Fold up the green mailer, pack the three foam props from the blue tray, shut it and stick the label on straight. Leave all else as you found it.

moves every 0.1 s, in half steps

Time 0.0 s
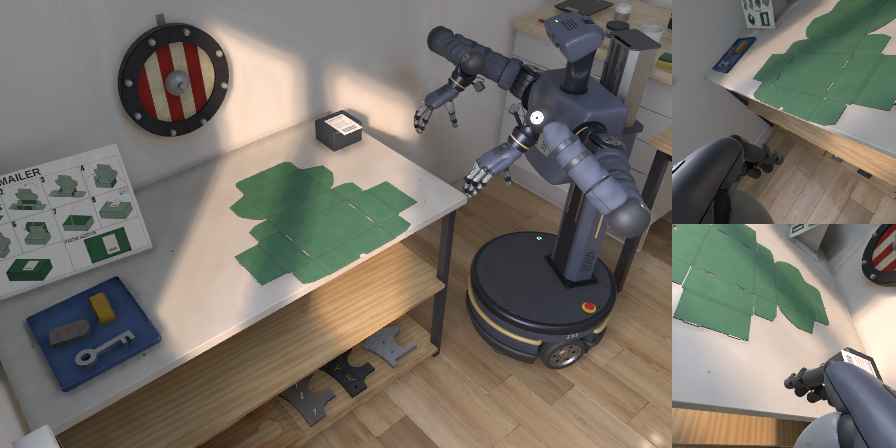C540 R571750674500600500402500479096t515488623i521606624m504606625r487607622l472604602e583715758 L592740580500600500598500521096t515512623i521394624m504394625r487393622l472396602e663729530

hold
R500496500 L500496500
R500488500e500488500 L500488500e500488500
R500476500e500476500 L500476500e500476500
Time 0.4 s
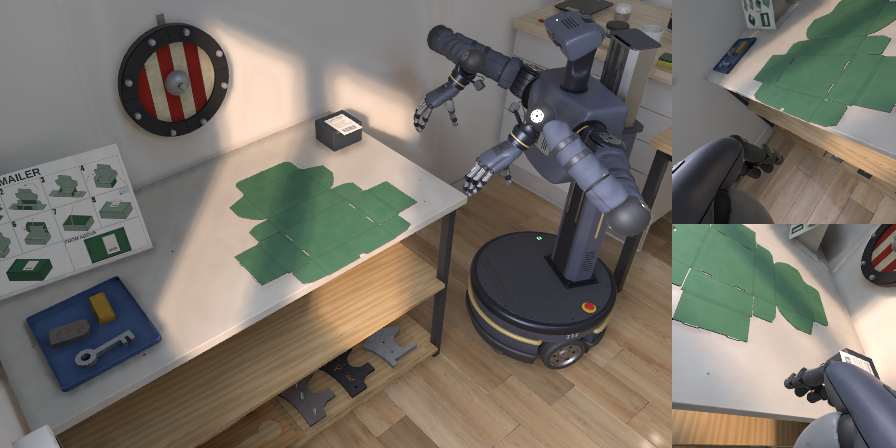C540 R571748674500600500402500479096t515488623i521606624m504606625r487607622l472604602e583714758 L592738580500600500598500521096t515512623i521394624m504394625r487393622l472396602e663728530

R502466501e500466500 L502466501e500466500
R502456501e500460500 L502456501e497460501
R500450500e501454498 L500450500e497456501
R500452500e501456498 L500452500e497456501
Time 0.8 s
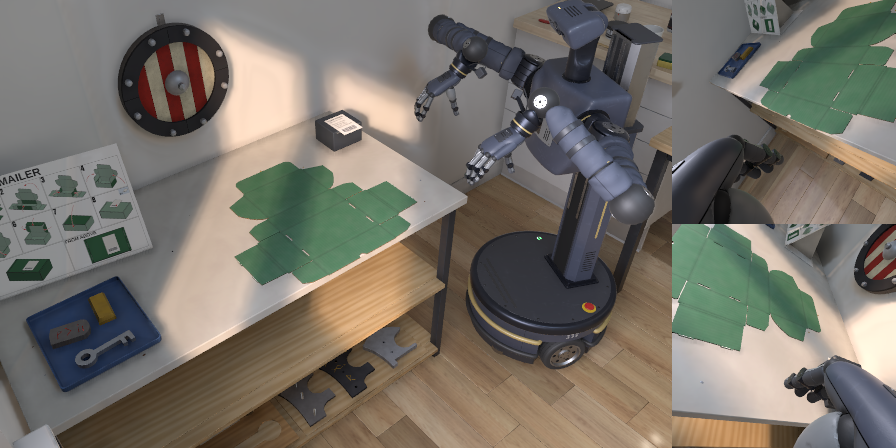C540 R571738674500600500402500479096t515488623i521606624m504606625r487607622l472604602e583705758 L592728580500600500598500521096t515512623i521394624m504394625r487393622l472396602e662719531

R500458500e500460500 L500458500e500458500
R500460500e500460500 L500460500e500460500
R500464500e500462500 L500462500e500462500
R500462500e500462500 L500462500e500462500
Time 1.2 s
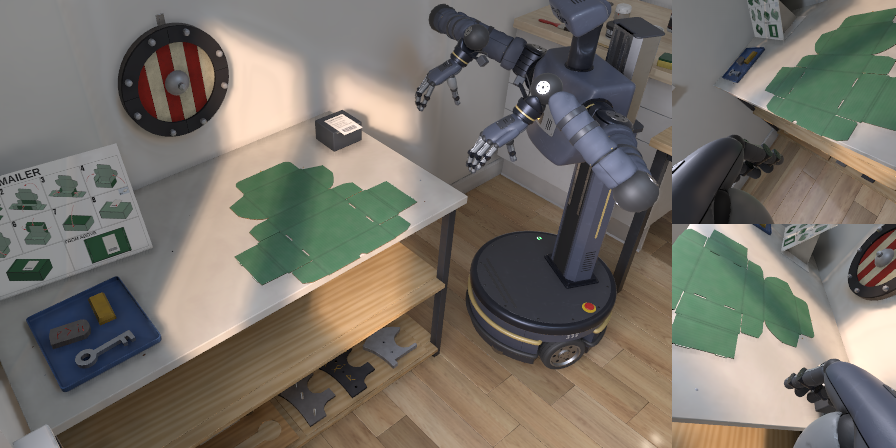C540 R571729674500600500402500479096t515488623i521606624m504606625r487607622l472604602e583696758 L592719580500600500598500521096t515512623i521394624m504394625r487393622l472396602e662710531

R500462500e500462500 L500464500e500462500
R500462500e500462500 L500462500e500462500
R500464500e500464500 L500462500e500462500
R500466500e500464500 L500464500e500464500
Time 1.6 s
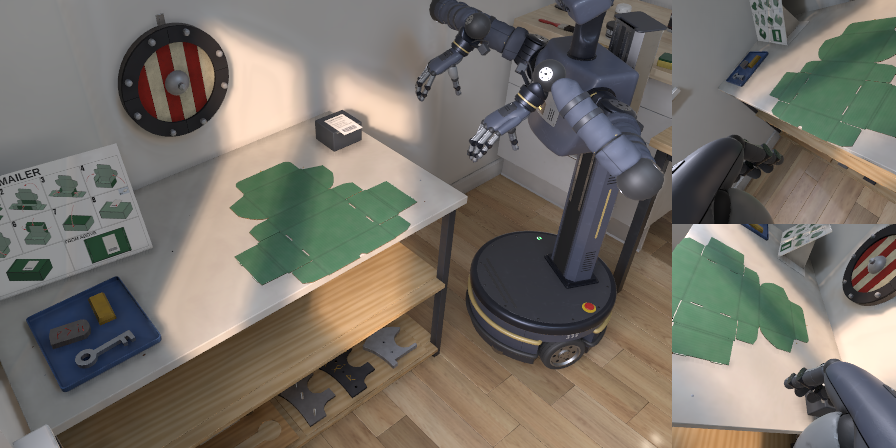C540 R571720674500600500402500479096t515488623i521606624m504606625r487607622l472604602e583688758 L592710580500600500598500521096t515512623i521394624m504394625r487393622l472396602e662702531

R500464500e500464500 L499466502e500464500
R500462500e500464500 L500464500e500464500
R500464500e500464500 L502464501e500464500
R502466501e499464502 L502464501e500464500
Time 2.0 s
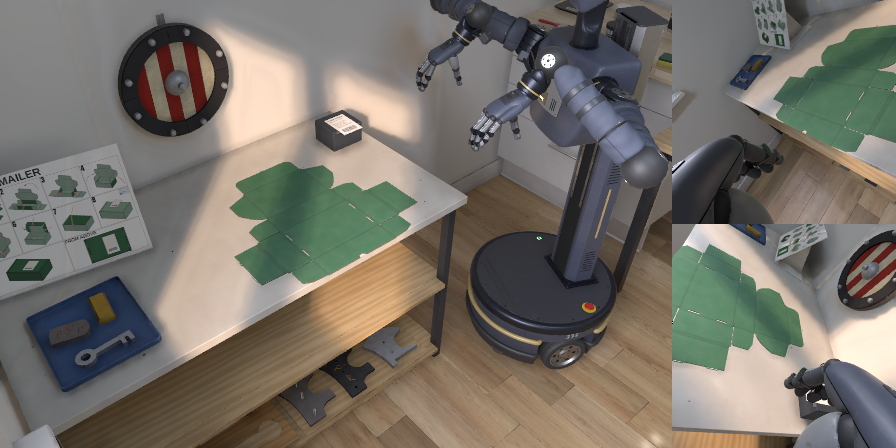C540 R571712674500600500402500479096t515488623i521606624m504606625r487607622l472604602e583680758 L592703580500600500598500521096t515512623i521394624m504394625r487393622l472396602e662694531

R502462501e499462502 L500462500e500460500
R499460502e500460500 L500462500e503460499
R499468502e499464502 L500468500e505462498
R500482500e499476502 L500482500e505474498
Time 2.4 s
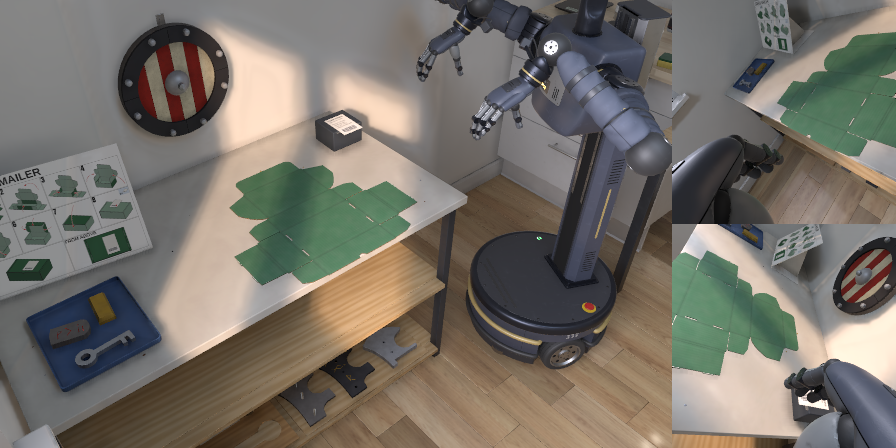C540 R571705674500600500402500479096t515488623i521606624m504606625r487607622l472604602e583671758 L592695580500600500598500521096t515512623i521394624m504394625r487393622l472396602e662685530

L500494500
hold
hold
hold
hold
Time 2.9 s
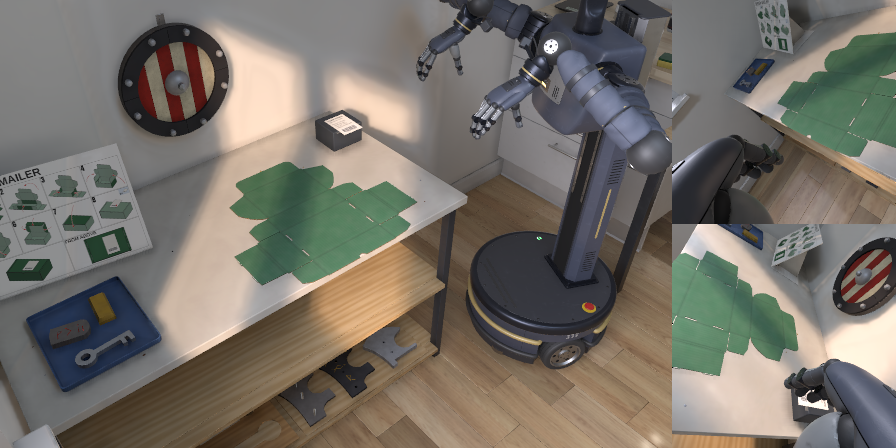C540 R571705674500600500402500479096t515488623i521606624m504606625r487607622l472604602e583670758 L592695580500600500598500521096t515512623i521394624m504394625r487393622l472396602e663684530

hold
B500500505
B500500512
B500500521
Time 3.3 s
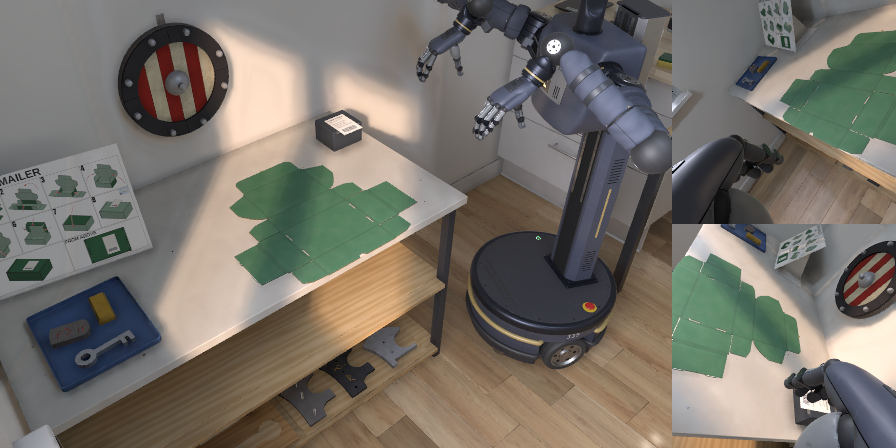C540 R571705671500600500403500477096t515488623i521606624m504606625r487607622l472604602e581670756 L594695578500600500597500523096t515512623i521394624m504394625r487393622l472396602e665684530

B500500528
B500500535
R501498498 L503500499 B500500542
B500500549
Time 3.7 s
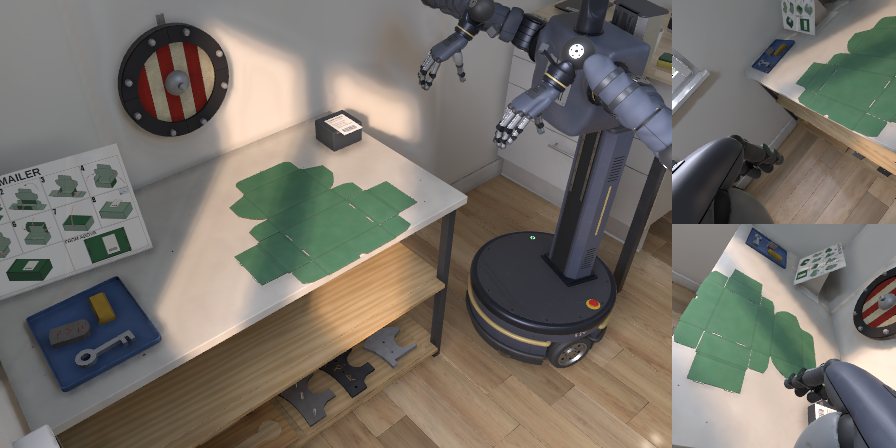C540 R572705658500600500406500466096t515488623i521606624m504606625r487607622l472604602e573670745 L605695568500600500594500534096t515512623i521394624m504394625r487393622l472396602e680684529

R501500498 L501498498 B500500555
B500500561
L503500499 B500500566
B500500570
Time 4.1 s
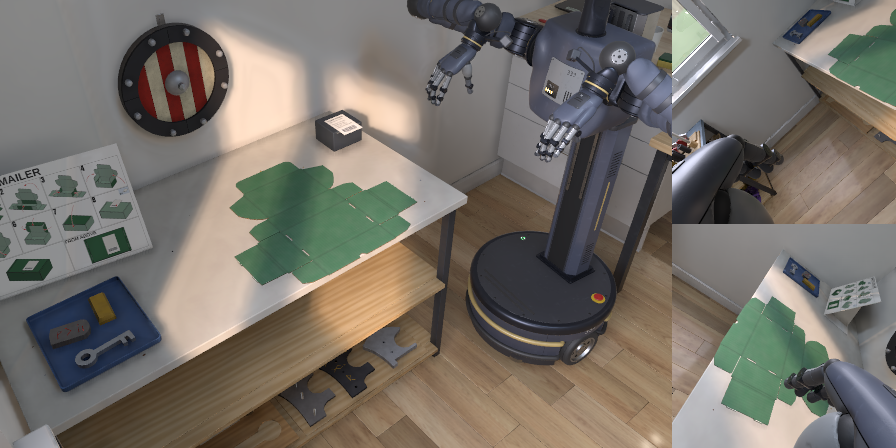C540 R576705637500600500414500449096t515488623i521606624m504606625r487607622l472604602e561670724 L627695555500600500586500552096t515512623i521394624m504394625r487393622l472396602e706684531

B500500574
B500500577
B500500579
B500500581
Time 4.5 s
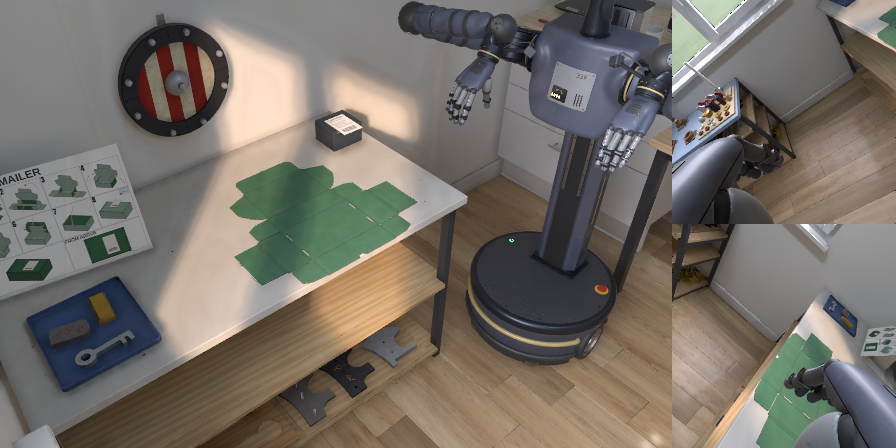C540 R587705613500600500429500430096t515488623i521606624m504606625r487607622l472604602e551670694 L655695545500600500571500570096t515512623i521394624m504394625r487393622l472396602e738684541

B500500582
R502498501 B500500582
B500500581
B500500579
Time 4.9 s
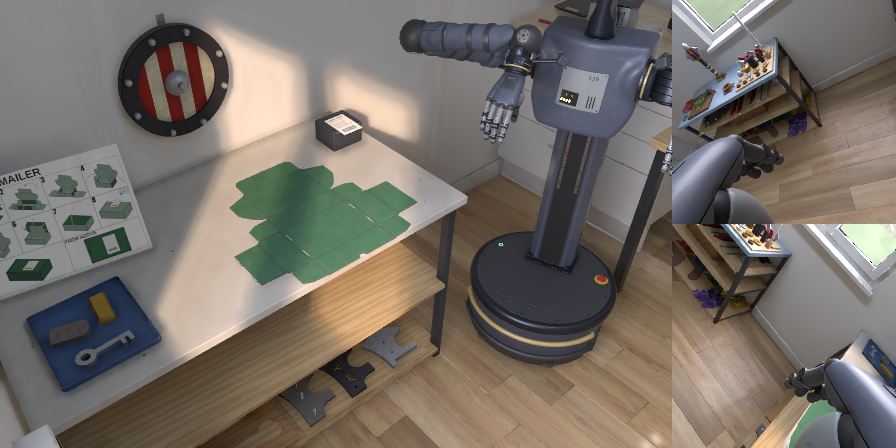C540 R604705591500600500449500414096t515488623i521606624m504606625r487607622l472604602e550670661 L687695543500600500551500586096t515512623i521394624m504394625r487393622l472396602e768684559

R500500500 B500500577
B500500574
B500500570
B500500566
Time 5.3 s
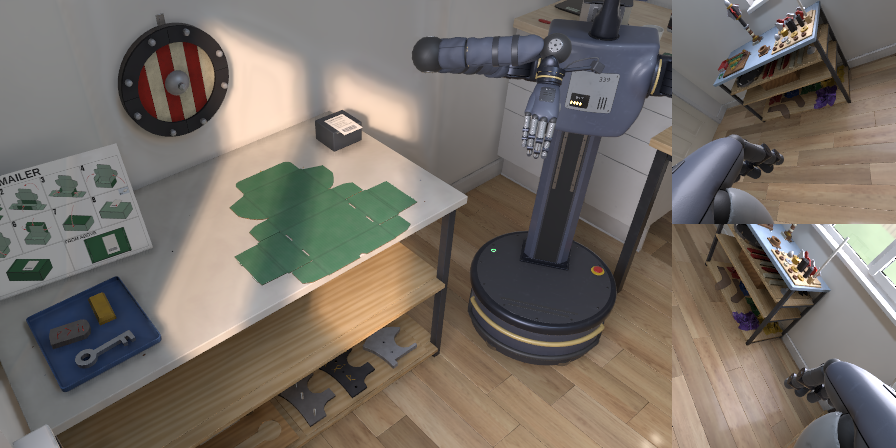C540 R624705576500600500469500405096t515488623i521606624m504606625r487607622l472604602e555670631 L716695547500600500531500595096t515512623i521394624m504394625r487393622l472396602e791684582

B500500561
B500500555
B500500549
R497500501 B500500542
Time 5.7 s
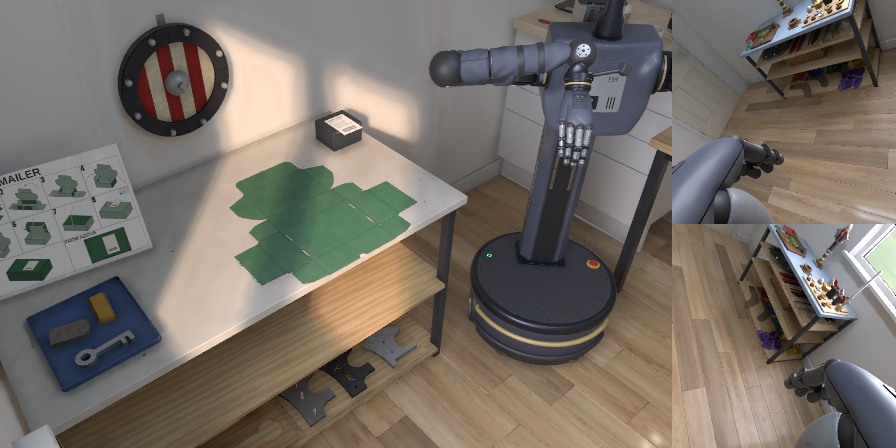C540 R640705568500600500485500401096t515488623i521606624m504606625r487607622l472604602e564670609 L735695555500600500515500599096t515512623i521394624m504394625r487393622l472396602e805684602

L498498499 B500500535
B500500528
B500500520
R497500501 L498500499 B500500512
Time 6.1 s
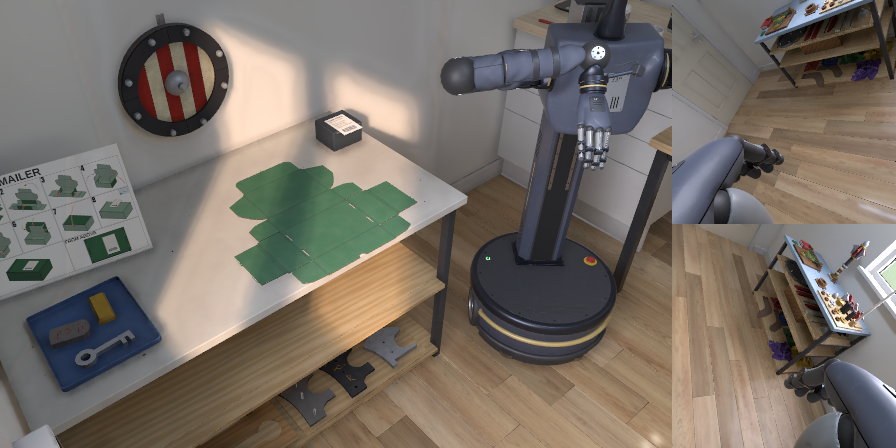C540 R648705565500600500493500400096t515488623i521606624m504606625r487607622l472604602e570670599 L744695559500600500507500600096t515512623i521394624m504394625r487393622l472396602e810684614

hold
L496500500 B502500500
L497500501 B506500496
B512500493
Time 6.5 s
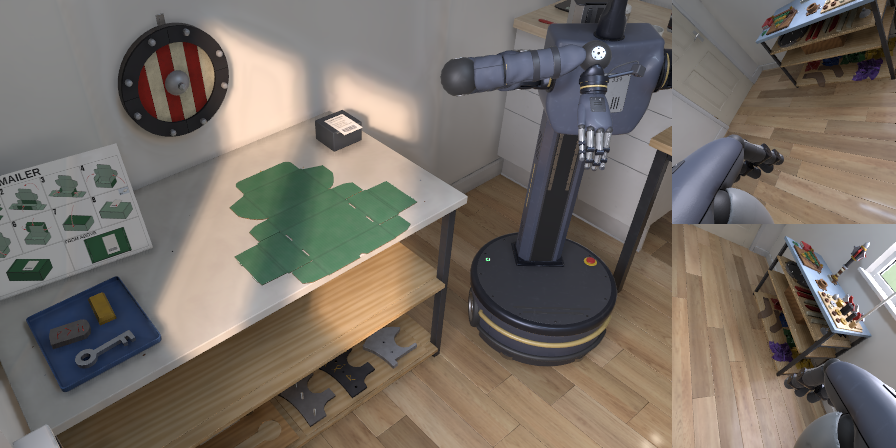C540 R647705564500600500493500400096t515488623i521606624m504606625r487607622l472604602e570670598 L743695558500600500507500600096t515512623i521394624m504394625r487393622l472396602e811684613

B516500489
B520500487
R498500499 B525500484
B530500482
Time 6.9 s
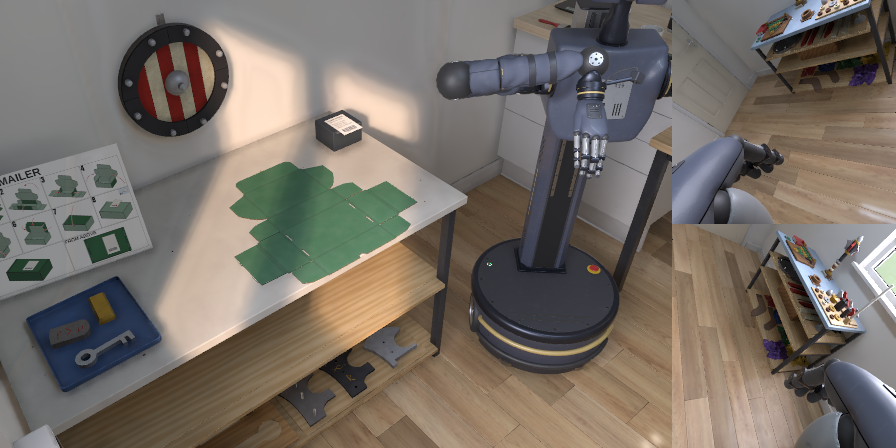C540 R642705555500600500489500401096t515488623i521606624m504606625r487607622l472604602e566670593 L738695545500600500511500599096t515512623i521394624m504394625r487393622l472396602e808684599

B533499479
B537499477
L497500496 B542499476
B546499474
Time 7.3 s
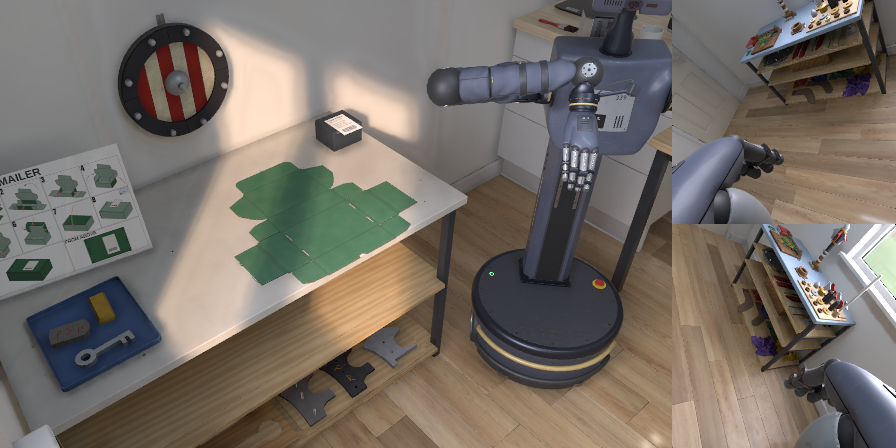C540 R632705541500600500482500402096t515488623i521606624m504606625r487607622l472604602e560670585 L727695524500600500518500598096t515512623i521394624m504394625r487393622l472396602e801684574

B549499471
B552498469
B555498466
L497500501 B558498466
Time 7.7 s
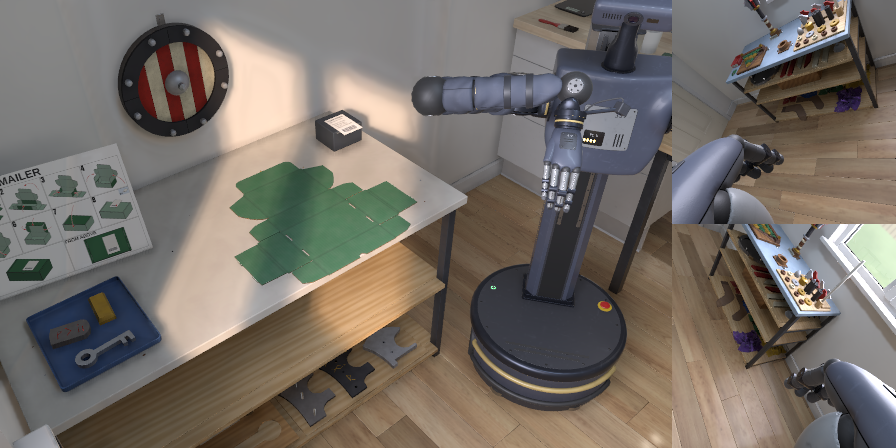C540 R617705523500600500472500404096t515488623i521606624m504606625r487607622l472604602e550670575 L709695497500600500528500596096t515512623i521394624m504394625r487393622l472396602e788684540

B561498465
R498500499 B563498462
B565497461
B568497460
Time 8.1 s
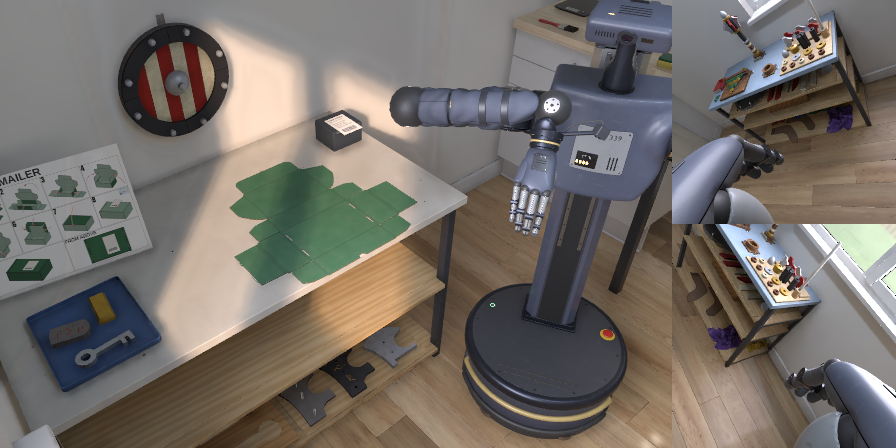C540 R596705504500600500460500408096t515488623i521606624m504606625r487607622l472604602e536670563 L685695466500600500540500592096t515512623i521394624m504394625r487393622l472396602e769684501

B570497460
B571497459
B572497458
B573497458
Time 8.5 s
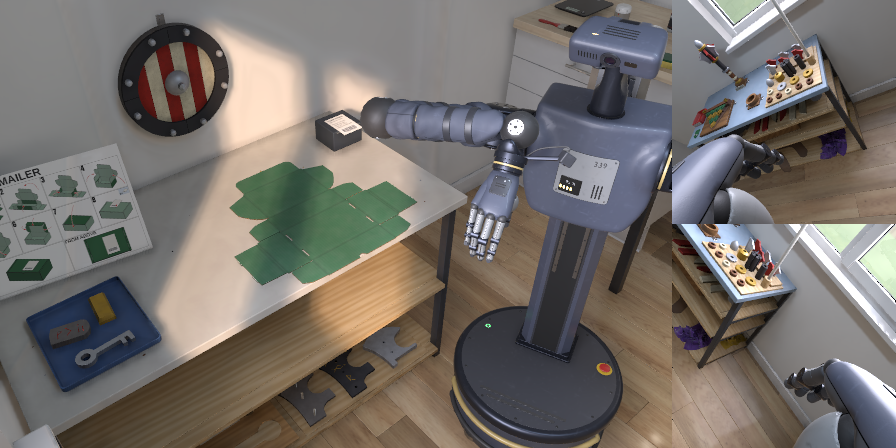C540 R571705485500600500449500414096t515488623i521606624m504606625r487607622l472604602e519670552 L654695436500600500551500586096t515512623i521394624m504394625r487393622l472396602e742684459

B573497457
B573497456
B573497457
B573497457
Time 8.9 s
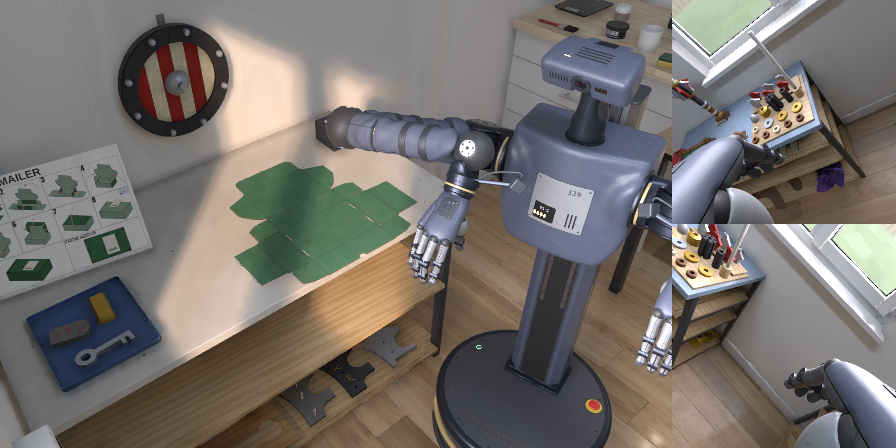C540 R542705469500600500438500422096t515488623i521606624m504606625r487607622l472604602e500670543 L618695409500600500562500578096t515512623i521394624m504394625r487393622l472396602e708684421

B573497457
B572497457
B570497458
B569497460
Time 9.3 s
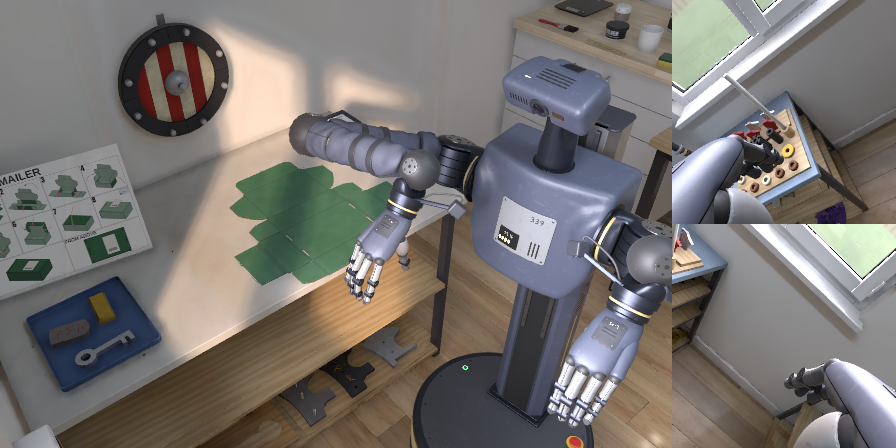C540 R512705458500600500428500431096t515488623i521606624m504606625r487607622l472604602e481670536 L579695389500600501572500569096t515512623i521394624m504394625r487393622l472396602e671684388

B567497461
B565497462
B563497463
B561497466
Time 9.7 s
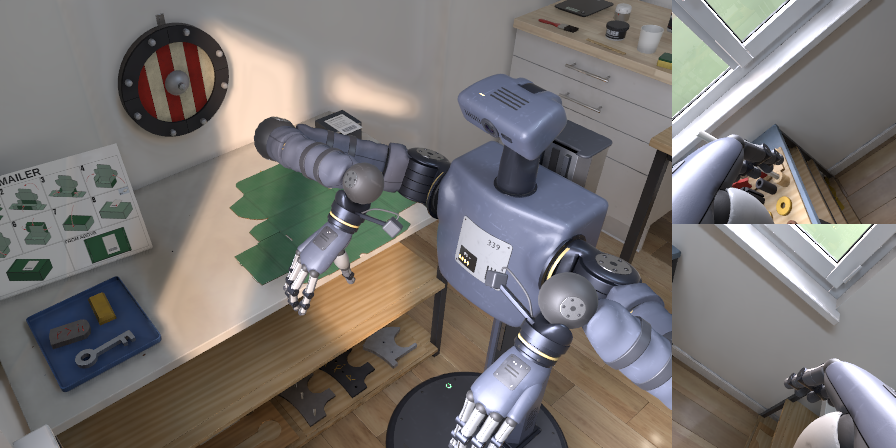C540 R485705451500600500420500440096t515488623i521606624m504606625r487607622l472604602e462670533 L543695374500600500580500560096t515512623i521394624m504394625r487393622l472396602e632684362

B558498467
B555498469
B551498470
B548498473
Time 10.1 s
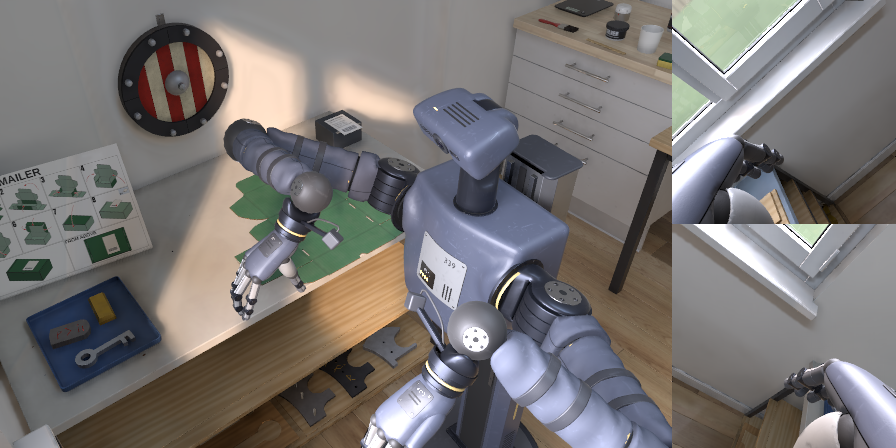C540 R461705448500600500414500449096t515488623i521606624m504606625r487607622l472604602e446670532 L511695366500600500586499551096t515512623i521394624m504394625r487393622l472396602e598684344

B544498476
B540499478
B536499481
B533499483
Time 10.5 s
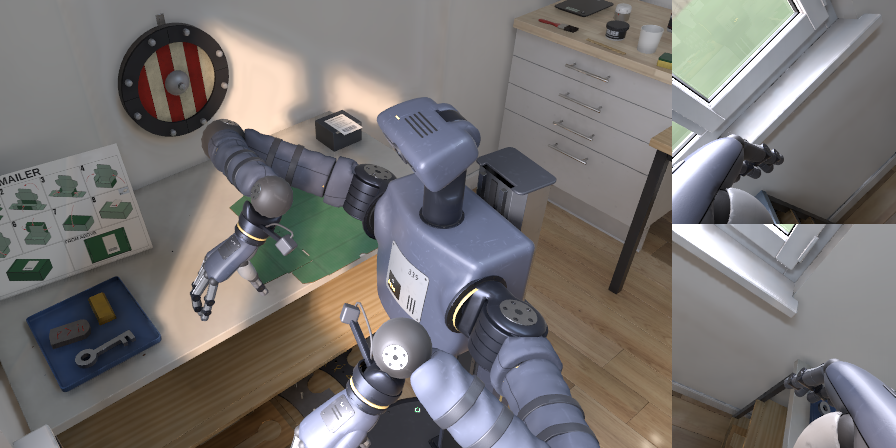C540 R443705448500600500411500455096t515488623i521606624m504606625r487607622l472604602e434670532 L487695362500600500589500545096t515512623i521394624m504394625r487393622l472396602e571684333

R503500499 L504498500 B529499485
B524499489
B519499492
B515500494
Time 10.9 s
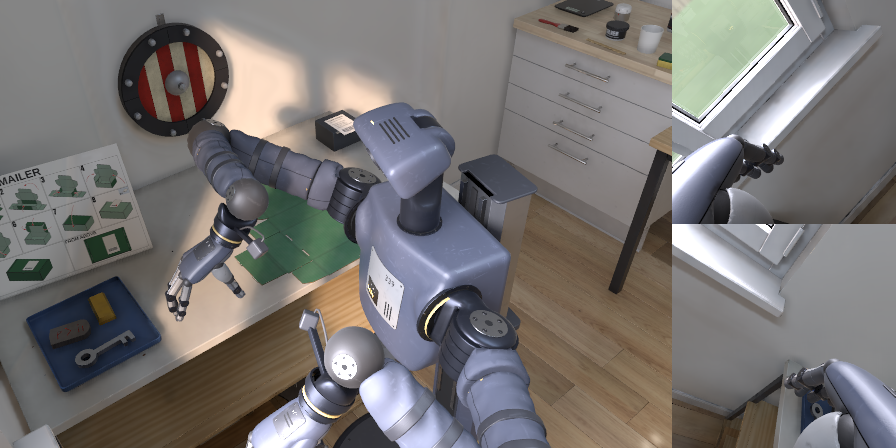C540 R433705447500600500409500459096t515488623i521606624m504606625r487607622l472604602e427670532 L474695360500600500591499541096t515512623i521394624m504394625r487393622l472396602e555684328

B510500495
B506500496
B502500496
B500500492
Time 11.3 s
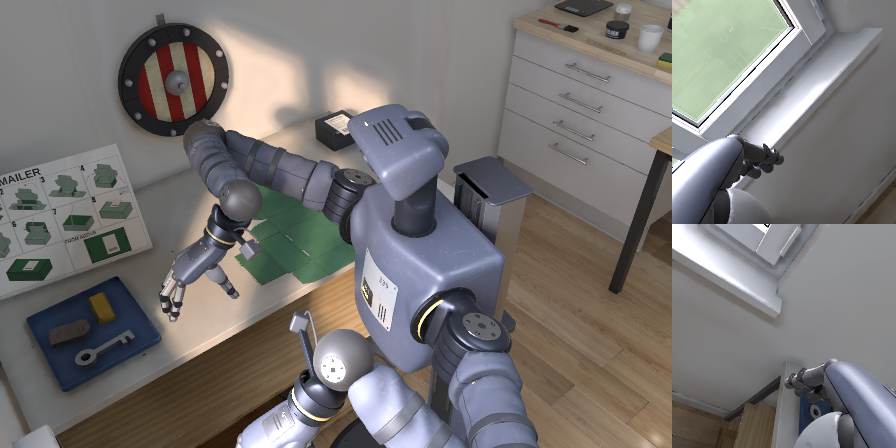C540 R431705447500600500409500459096t515488623i521606624m504606625r487607622l472604602e425670532 L471695360500600500591500541096t515512623i521394624m504394625r487393622l472396602e551684326

B500500485
B500500477
R498500504 L496500503 B500500470
L496500503 B500500464
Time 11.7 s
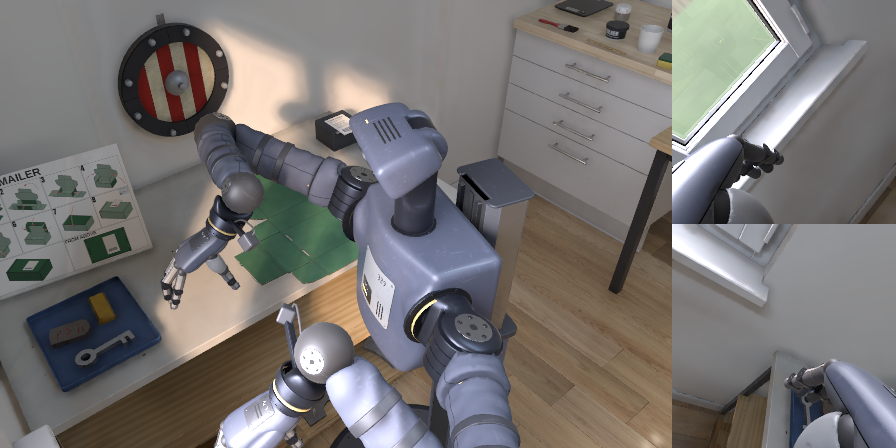C540 R430705455500600500406500466096t515488623i521606624m504606625r487607622l472604602e429670539 L463695365500600500594500534096t515512623i521394624m504394625r487393622l472396602e543684326

B501500458
B501500452
B500500446
R499500502 L499500502 B500499440
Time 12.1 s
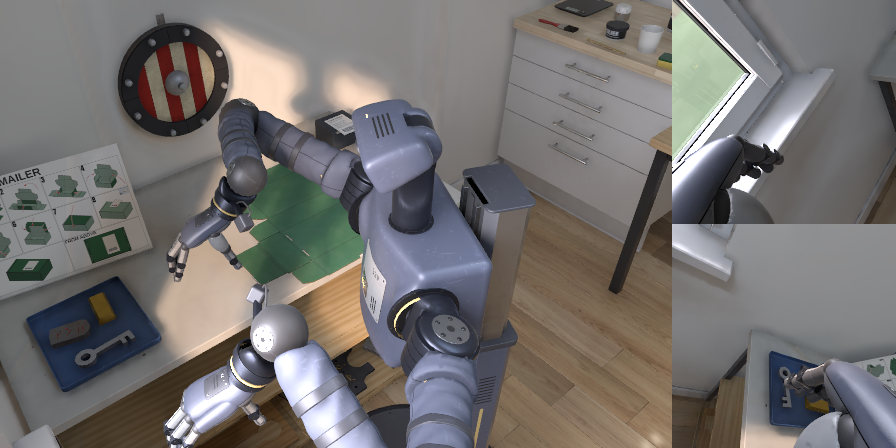C540 R429705472500600500402500481096t515488623i521606624m504606625r487607622l472604602e440670554 L448695378500600500598500519096t515512623i521394624m504394625r487393622l472396602e522684327

B501499435
B501499431
L499500502 B500499428
B500499424
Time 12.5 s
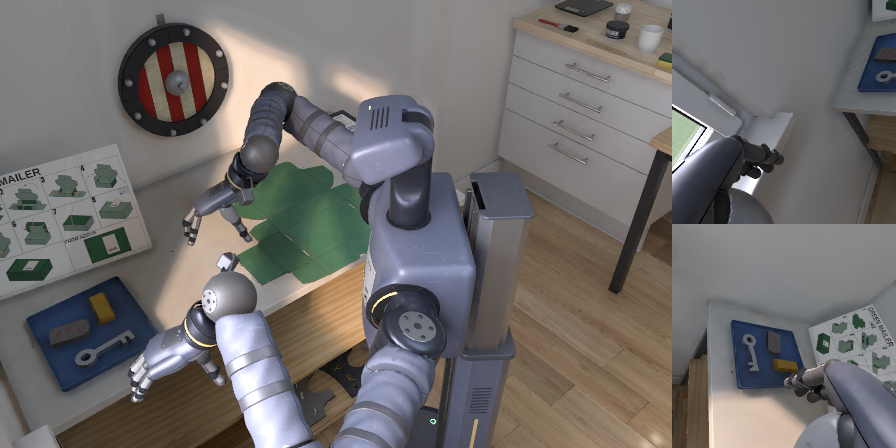C540 R433705496500600500400500503096t515488623i521606624m504606625r487607622l472604602e461670573 L431695400500600500600500497096t515512623i521394624m504394625r487393622l472396602e492684334

B501499421
B501499420
R499500502 L499500502 B500499419
B500499418
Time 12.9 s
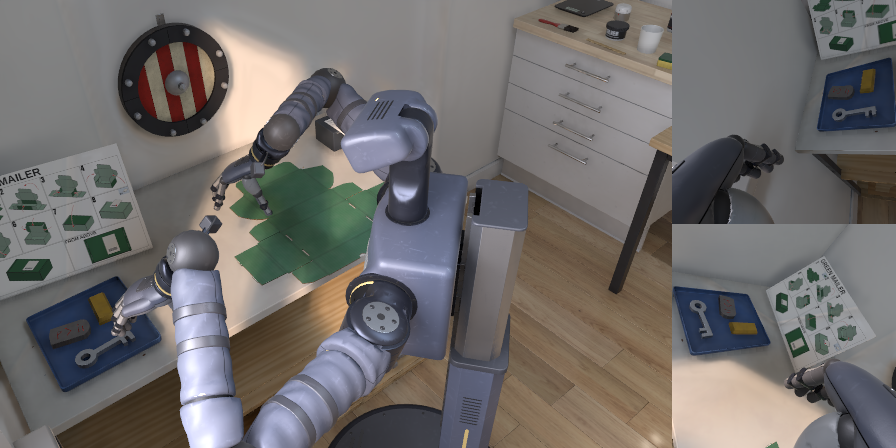C540 R443705522500600500404500527096t515488623i521606624m504606625r487607622l472604602e489670589 L417695429501600500596500473096t515512623i521394624m504394625r487393622l472396602e460684350

B500499418
B500499420
B500499421
B501499423
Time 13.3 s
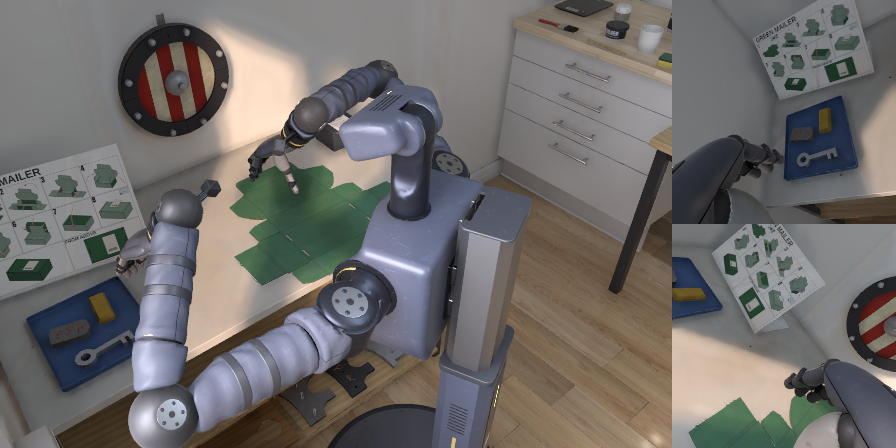C540 R459705544500600500414500550096t515488623i521606624m504606625r487607622l472604602e521670598 L411695461500600500586500450096t515512623i521394624m504394625r487393622l472396602e433684373

B500499426
B500499431
B500499435
B500499439
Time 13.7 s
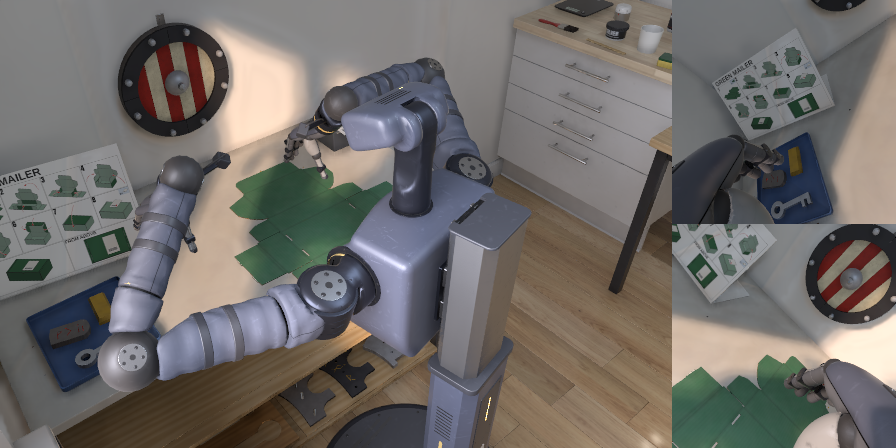C540 R477705559500600500426500567096t515488623i521606624m504606625r487607622l472604602e549670599 L412695488500600500574500433096t515512623i521394624m504394625r487393622l472396602e415684398

B500499445
B500499450
B499499457
L499500497 B499499463
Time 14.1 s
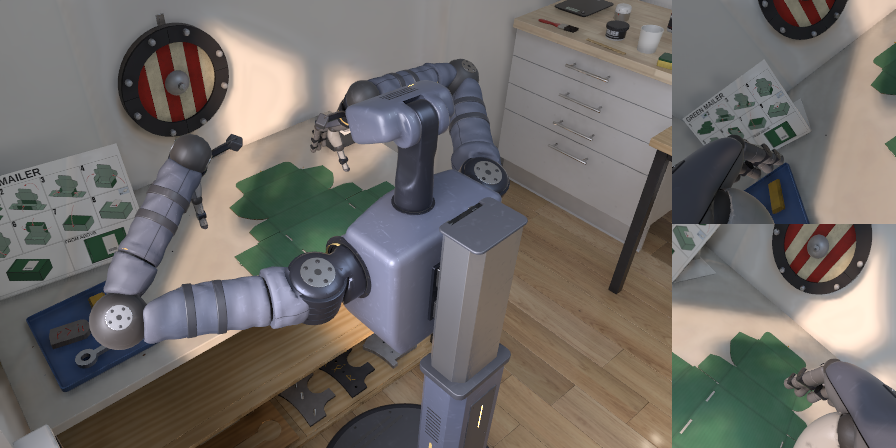C540 R491705567500600500437500577096t515488623i521606624m504606625r487607622l472604602e569670596 L417695506500600500563500423096t515512623i521394624m504394625r487393622l472396602e406684419

R499500497 B500499470
B500499477
B499499486
R498500499 L499500497 B499499493
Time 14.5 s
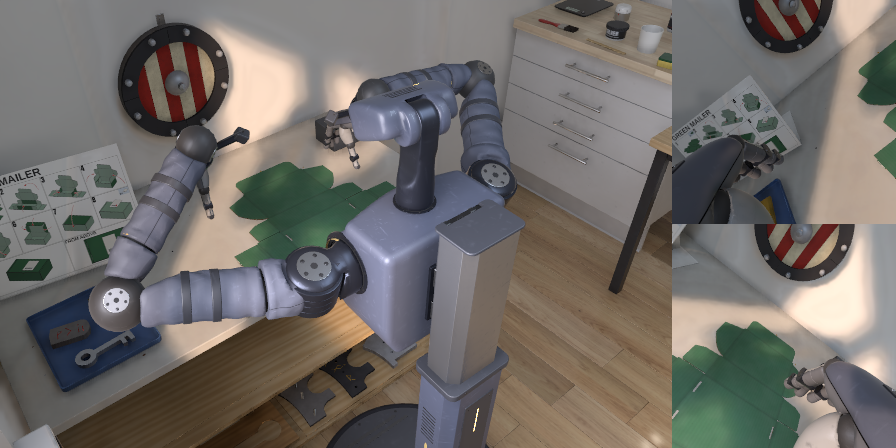C540 R497705570500600500442500581096t515488623i521606624m504606625r487607622l472604602e578670593 L419695513500600500558500419096t515512623i521394624m504394625r487393622l472396602e402684428

hold
hold
hold
R500508504496500498500 L504504502t500499500i500501500m500501500r500501500 B500500500
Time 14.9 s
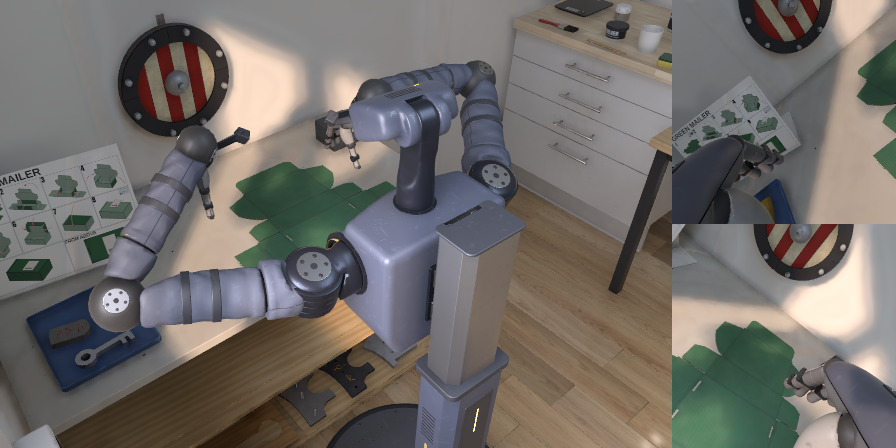C540 R497705570500600500442500581096t515488623i521606624m504606625r487607622l472604602e579670593 L419695513500600500558500419096t515512623i521394624m504394625r487393622l472396602e402684428

R500550522483500489500 L520518510504504500500t500497501r500503500l500502501
R499596542466500479500 L536534518511510501500t500486503i500508502m500506500r500505500l500504502
R500620551460500474500 L536542531513512500500t500495501i500504501m500501500r500504500
R500622554460500474500t500502501i500498501m500497500r500497500l500498501 L527544540513512500500t500489502i500507502m500502500r500505500l500503502
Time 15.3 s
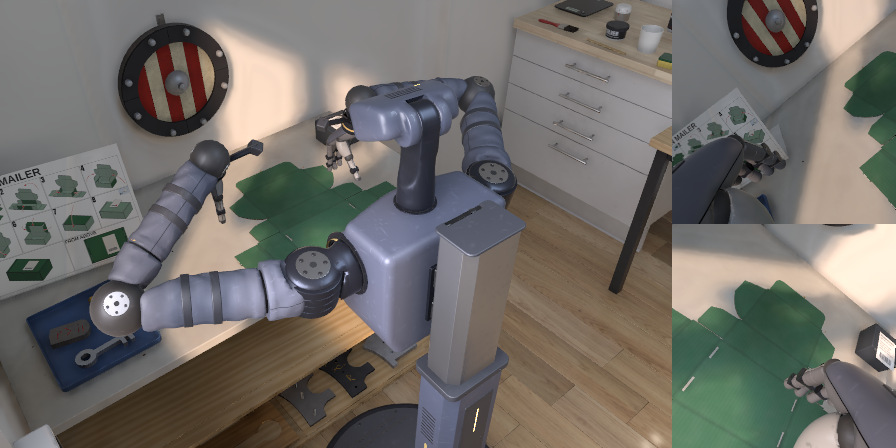C540 R497726578516595475444530577096t515488623i521606624m504606625r487607622l472604602e580682596 L426702518500600508552506415089t515503625i521400626m504397625r488398622l472399604e402686428

R500620551459500475500t500507502i500497501m500498500e496560507 L518544549512512499500t500502499i500502500m500503500r500503500l500499499
R500620549459500475500t500502501i500498501m500498500e482554505 L513542555512512499500t500496501i500503501m500503501r500505500l500504502
R500620549461500474500m500499500 L512542557514512498500t500483501i500509501m500506500
R500618547463502475500 L517542557514510498500t500499499i500502499r500505500l500504502
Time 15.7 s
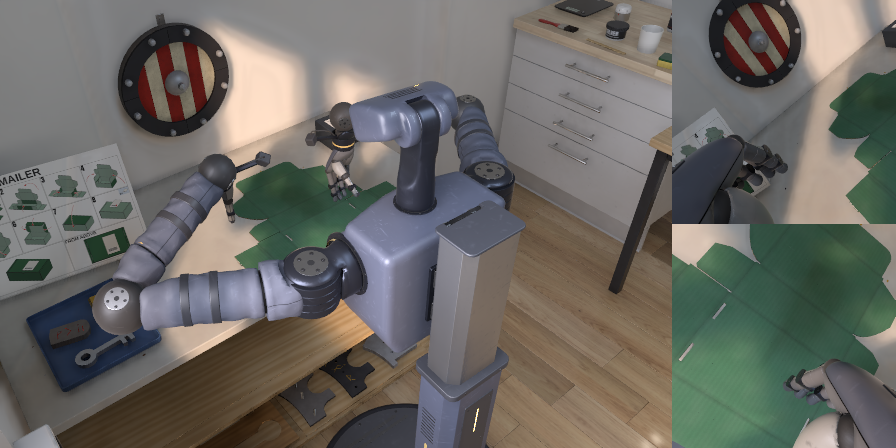C540 R498752588534578447454563562096t515491624i521602625m504604625r488604622l472602603e576695597 L429712531502599517545514412072t515492627i521408627m504402626r488404622l472405607e401690432

R499602538469502481500 L522542555513510500500
R501580530476500486500 L527542553513512500500t500507498i500498499m500505500r500505500l500502501
R503556517487500491500 L534542550513512500500t500500499i500503500m500505500e493516532
R501538507495500496500e493512496 L534542548513512500500t500496500i500504500m500505500r500505500l500504501e497520534
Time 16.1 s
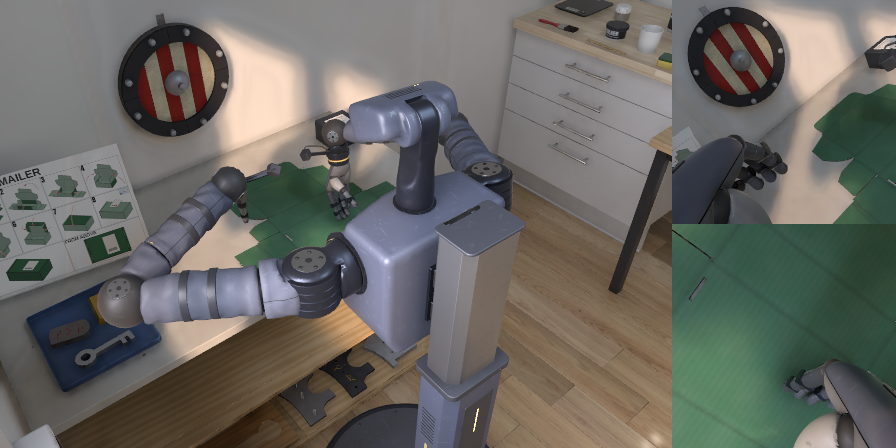C540 R498767593541564435461576551096t515490624i521602626m504603625r488603622l472602603e567705596 L436721543504597526537523410075t515498624i521408626m504408625r488409622l472407608e400695440

R501524503 L541542544513510500500t500495500i500503500m500505500l500503501
R503526499 L543544543513510500500t500495500i500503500m500505500r500505500l500505501
R503532499i500505498m500504499r500503499 L548544543513512500500t500496500i500504500m500505500
R505538498i501508497m500506499r500505499 L551544541513512500500t500496500m500505500r500505500l500505500
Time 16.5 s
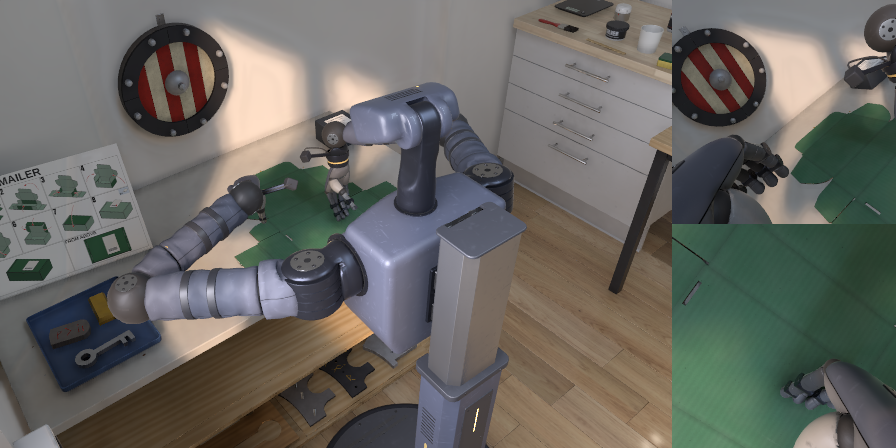C540 R497769594539567437460574553089t515491624i520594628m504596625r487597623l472602603e567706596 L446731552507593535529532410064t515492624i521412626m504414625r488414622l472413609e399702449

R507536495i501512496m500509499r500508499 L553546537513512500500t500496500i500504500m500505500
Ri501516495m500513499r501511498 L555546533513510500500t500496500i500504500m500505500r500505500l500504500
Ri501518494m500515499r501513497 L557544530512510499500t500496500i500504500m500505500
Ri502520494m501516499r501515497 L559544525512512499500t500496500i500504500m500505500r500505500l500505500e514544531
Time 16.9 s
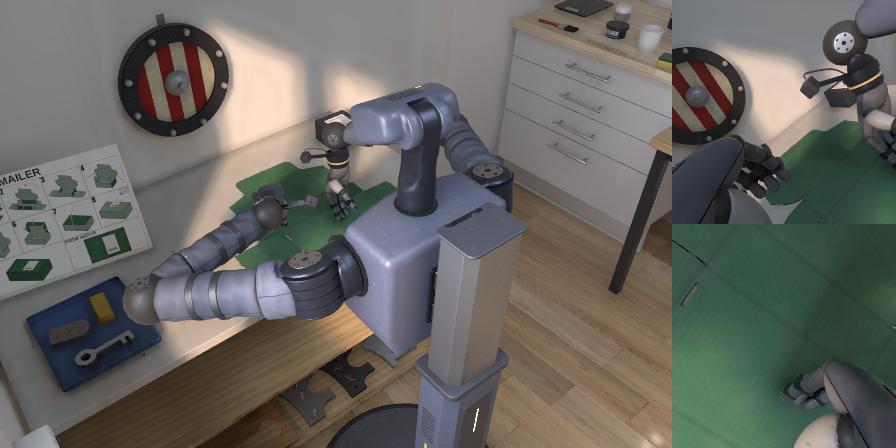C540 R497769594539568438459573554089t515491624i520593628m504595625r487596623l472602603e567706596 L459740558510589543521541411054t515487624i521417626m504420625r488419622l472418609e401712458

Ri502522493m501518499r501516496 L560546518512512499500t500496500i500505500m500504500r500504500e518548527
Ri502523492m501519498r501517496 L561546512512510499500t500496500i500505500m500505500r500505500l500505500e520554523
Ri502523491m501519497r501517496 L561546508513510500500t500496500i500505500r500504500e523558518
Ri502524491m501520497r500517495 L561546503513512500500t500496500i500505500m500505500r500505500l500505500
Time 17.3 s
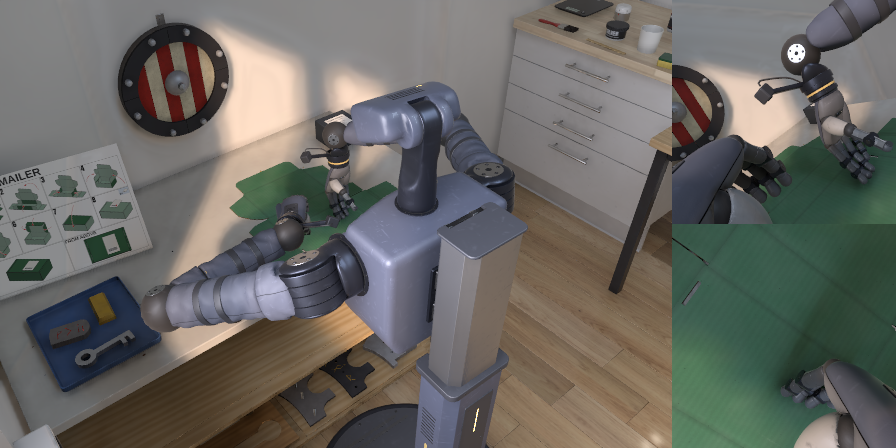C540 R498769593539568438459573555092t515491624i521596627m504598626r488599622l472602603e567705596 L474749559514585551513550414043t515483624i521423626m504426625r488425622l472423609e406724463

Ri502525490m500521496r500518495 L560546496512512499500t500496500i500506500
Ri502526489m500521496r500518495 L557548488512512499500t500496500i500506500m500505500r500505500l500505500
Ri502526489m500522496r500519494 L556548481512512499500t500496500i500506500
Ri503527488 L552548476512510499500t500496500i500506500m500505500r500505500l500505500e528552476
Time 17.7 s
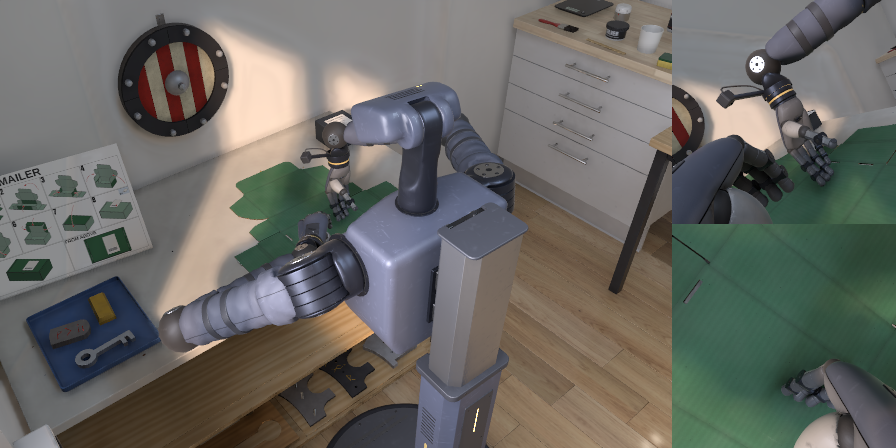C540 R498768593539568438460573555093t515491624i520598627m504600625r488601622l472602603e567705596 L488759554519579558506558419032t515478624i521431626m504431625r488431622l472429609e412737461

Rm500522496r500519494 L549548473512512499500t500495500e526546470
Ri503527488m501523495r500519494 L545548475512512499500t500495500i500506500m500505500r500505500l500505500e527544468
L542546496512510499500t500495500i500505500m500505500r500505500l500504500
Ri503527488m500523495r500519494 L538544518509510500500t500495500
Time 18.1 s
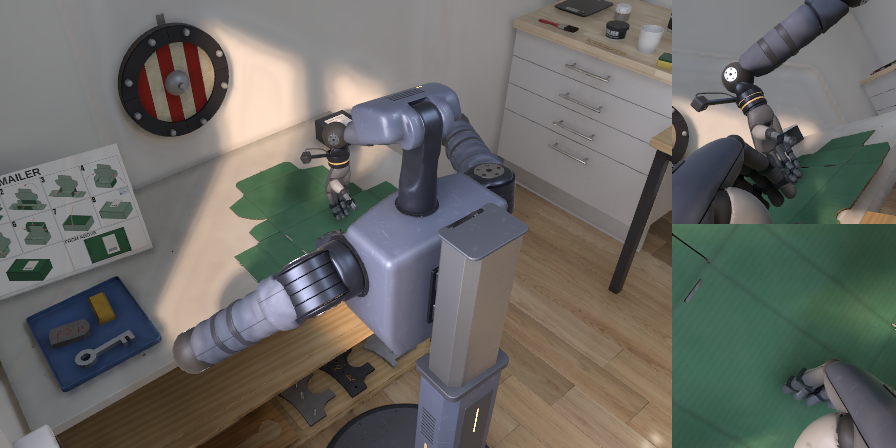C540 R498768593540568438460573555095t515491624i521599626m504601625r488602622l472602603e567705596 L499768550524573564500566425020t516472625i521437626m504437625r488437622l472434609e419748456

Ri503527487m500523495r500519493 L528542525507508499500m500501500
Rm500524495r500519493 L516536521505506498500t500492498i500505498m500502499
Ri503528487r500520493 L506530514503504499500t499498500i500500499m500501500
Ri504528486 L499526511i500499500
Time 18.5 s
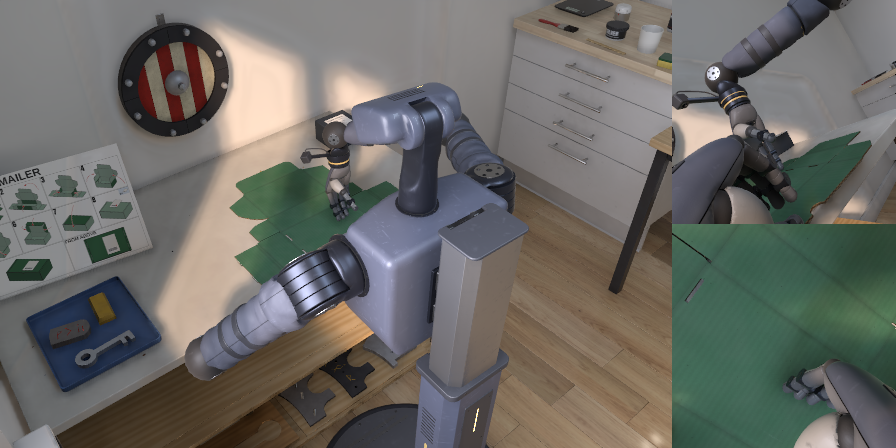C540 R498768592539568438460573555096t515491624i521601626m504602625r488604621l472602603e567705596 L503775552527571565496569427013t515467624i521440624m504439625r488438622l472435609e424753455

Ri504528486m501524495 L497524510
L497522510
Ri504528486 L496516509
Rm501524494r500518494
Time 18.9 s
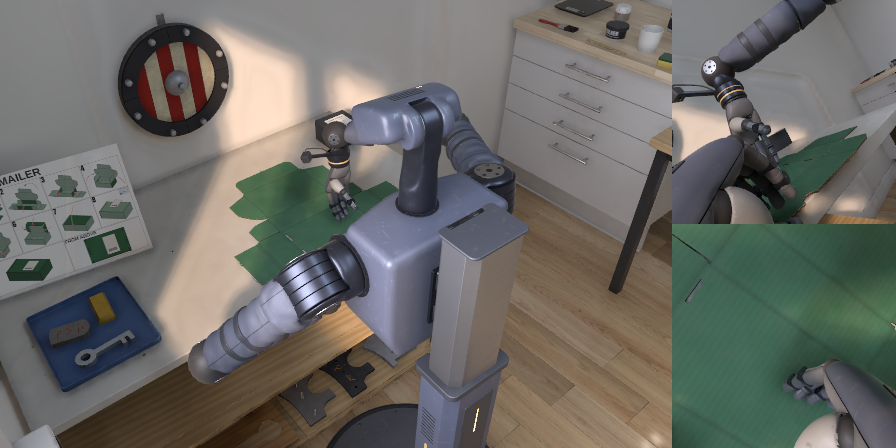C540 R498768592539568438460573555096t515491624i521602625m504602626r488605621l472602603e567705596 L503778552527571566497569427015t515468625i521438625m504439625r488438622l472435609e425755454

hold
Ri503527486m501525494
Ri503525487r500517494
Ri503524488
